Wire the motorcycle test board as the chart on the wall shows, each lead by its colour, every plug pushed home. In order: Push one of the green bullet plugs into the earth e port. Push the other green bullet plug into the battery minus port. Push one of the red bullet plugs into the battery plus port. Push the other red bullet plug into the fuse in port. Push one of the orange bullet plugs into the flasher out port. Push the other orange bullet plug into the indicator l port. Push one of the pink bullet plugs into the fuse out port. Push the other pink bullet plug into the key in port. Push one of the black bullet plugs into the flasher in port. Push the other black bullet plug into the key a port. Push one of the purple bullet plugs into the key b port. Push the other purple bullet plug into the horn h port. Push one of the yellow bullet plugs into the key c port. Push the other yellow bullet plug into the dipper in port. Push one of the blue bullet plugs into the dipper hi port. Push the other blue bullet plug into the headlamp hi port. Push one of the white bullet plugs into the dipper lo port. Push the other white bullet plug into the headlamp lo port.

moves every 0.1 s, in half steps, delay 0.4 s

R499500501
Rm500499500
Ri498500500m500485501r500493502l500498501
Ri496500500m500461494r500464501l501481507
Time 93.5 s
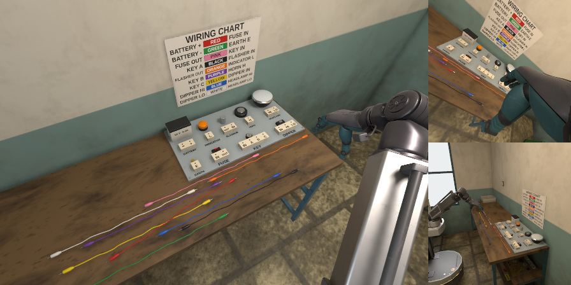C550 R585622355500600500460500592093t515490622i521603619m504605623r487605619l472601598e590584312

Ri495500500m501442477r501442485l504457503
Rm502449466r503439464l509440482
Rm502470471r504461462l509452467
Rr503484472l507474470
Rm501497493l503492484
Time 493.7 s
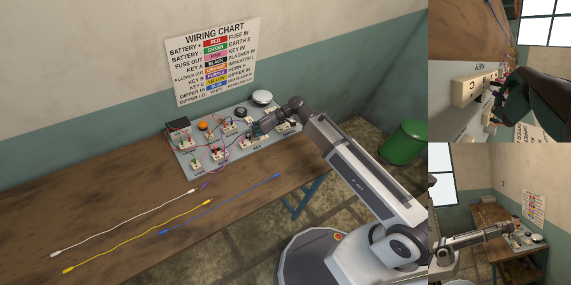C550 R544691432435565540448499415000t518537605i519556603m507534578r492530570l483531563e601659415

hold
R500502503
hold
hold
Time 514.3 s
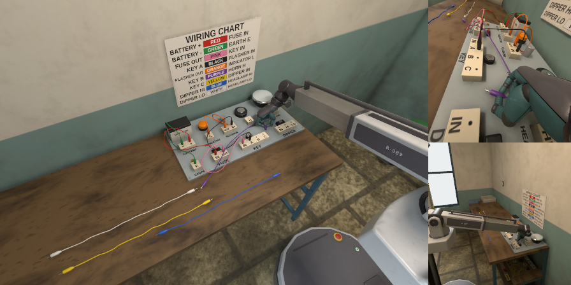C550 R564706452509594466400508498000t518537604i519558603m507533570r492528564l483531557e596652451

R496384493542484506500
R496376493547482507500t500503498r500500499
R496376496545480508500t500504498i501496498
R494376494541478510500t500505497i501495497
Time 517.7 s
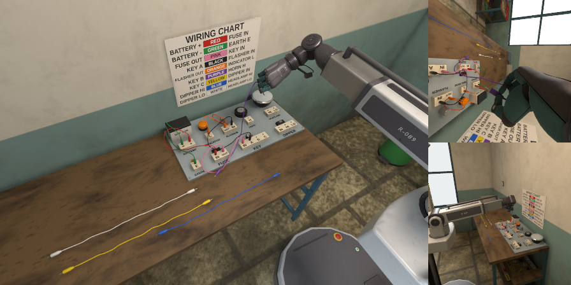C550 R543628432438569538448500415000t519538604i520557603m507532570r492529564l483531556e598594417

R501552501e501552499
R501558501e501556499
R501554501e501554499
R501548501e501546499
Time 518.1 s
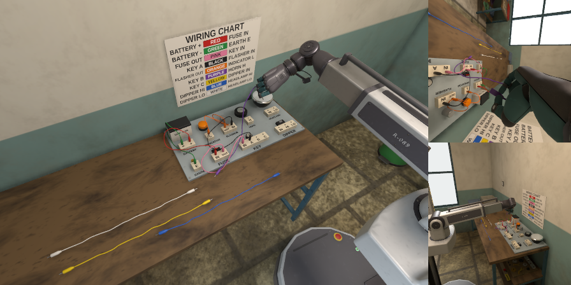C550 R543635432438569538448500415000t519538604i520557603m507532570r492529564l483531556e598599417

R501540501e500540500
R501540501e500540500
R501540501e500540500
R501538501e500538500
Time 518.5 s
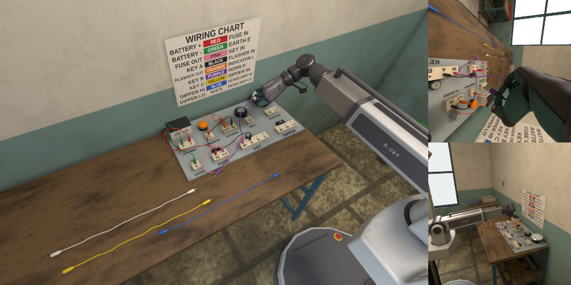C550 R543647432438569538448500415000t519538604i520557603m507532570r492529564l483531556e598611417

R501536501e500536500
R500534503e500534500
R500538503e500538500
R501542501e501542499
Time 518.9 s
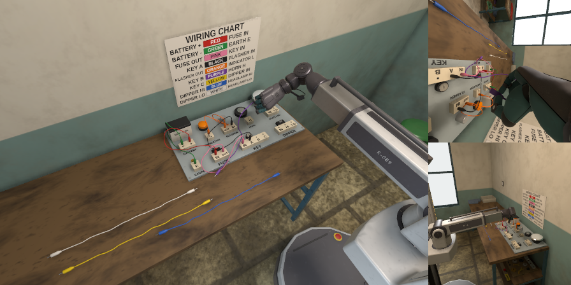C550 R543655432438569538448500415000t519538604i520557603m507532570r492529564l483531556e598620417

R501546501e501546499
R501546501e501546499
R501546501e501546499
R501544501e501546499
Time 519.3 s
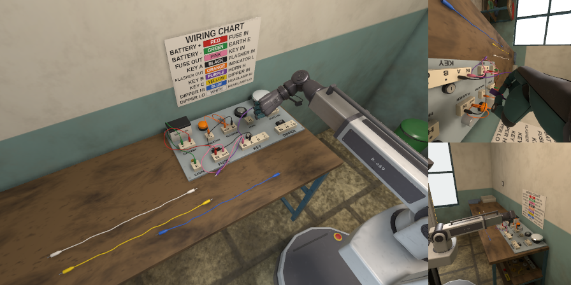C550 R543664432438569538448500415000t519538604i520557603m507532570r492529564l483531556e598628417

R501544501e500544500
R501540501e500540500
R501538501e500538500
R500536503e500536500
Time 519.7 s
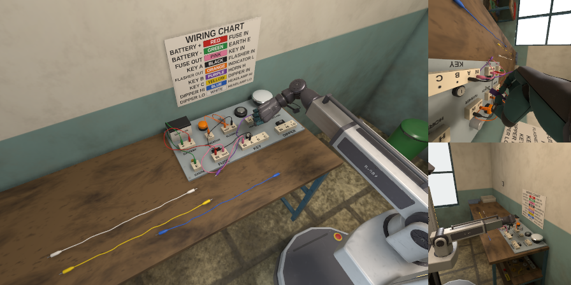C550 R543672432438569538448500415000t519538604i520557603m507532570r492529564l483531556e598638417

R500536503e500538500
R501534501t500505497m500500501e501536499
R501526501e500526497
R501514501
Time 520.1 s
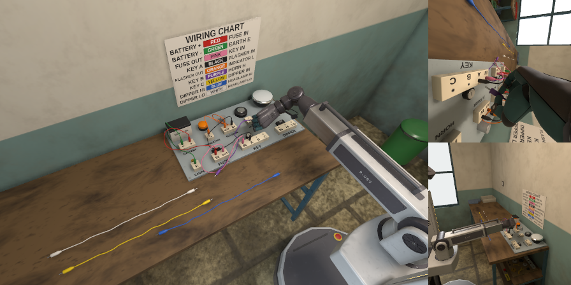C550 R543682432438569538448500415000t519538604i520557603m507532570r492529564l483531556e598647417

R501506501
hold
hold
R501502501503500500500
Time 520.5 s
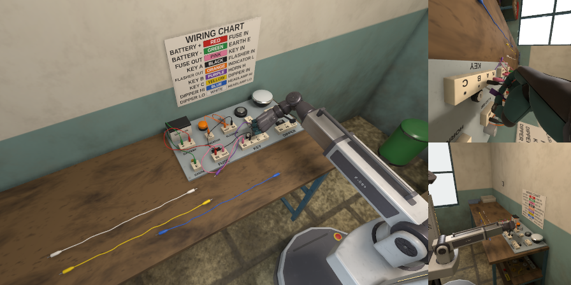C550 R543688432438569538448500415000t519537604i520557603m507532570r492529564l483531556e598654417

R499510501511500503500
R499516501518500504500
R499516501514500503500
R500510500
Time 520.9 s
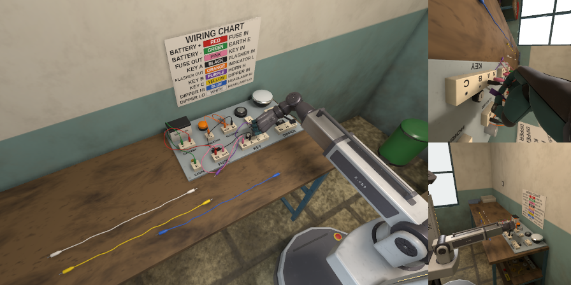C550 R543689432438569538448500415000t519537604i520557603m507532570r492529564l483531556e598655417

R501506501
hold
hold
Rt501506497i500495497
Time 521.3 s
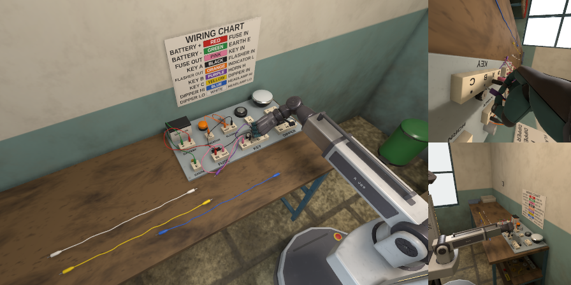C550 R543691432437564544448508415000t519538604i520557603m507532570r492529564l483531556e599657414

Rt501507496i501494496
Rt501509496i501493496
Rt501507496i501495497m500500499
Rt501505497i501497498
